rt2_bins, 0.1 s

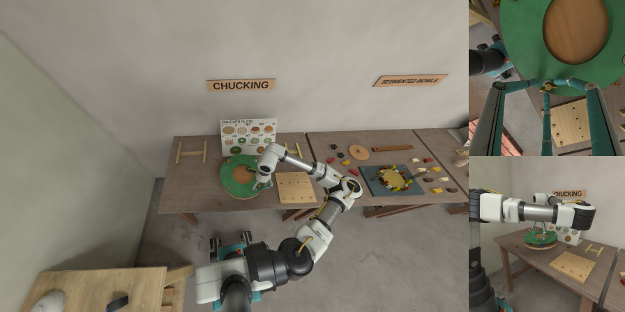R 400 -223 112, 0 0 -100, 54 -84 0, 34, tips 0 -23 199, 21 12 200, -20 11 200. Base. Head -10 58. Camera 88 -21 1007, 52 -9 -85, -17 -98 0

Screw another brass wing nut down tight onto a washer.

0 128 128 128 128 128 128 228 128 123 130 136 133 132 120 132 132 128 128 128 128 128
